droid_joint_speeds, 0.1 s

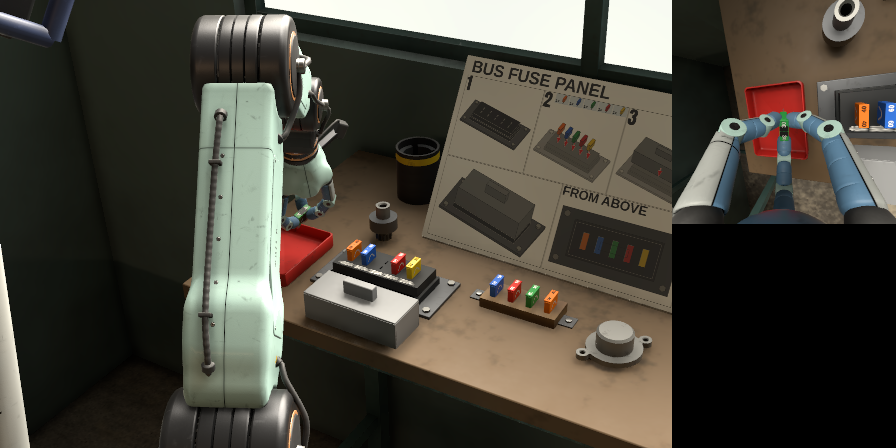R joints -6 22 93 4 29 155, 601 77 92, 41 9 -91, -79 -45 -40, 14, tips 0 -11 146, 8 6 147, -21 12 144. Torso joints 158. Base. Camera -704 -264 866, 84 19 -51, 18 -98 -6

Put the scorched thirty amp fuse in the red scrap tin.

[-0.14, 0.02, 0.14, 0.04, -0.48, 0.20, 1.00, 0.000, 0.000, 0.000, 0.000, 0.000, 0.000, 0.000, 0.000, 0.000, 0.000, 0.000, 0.000, 0.00]
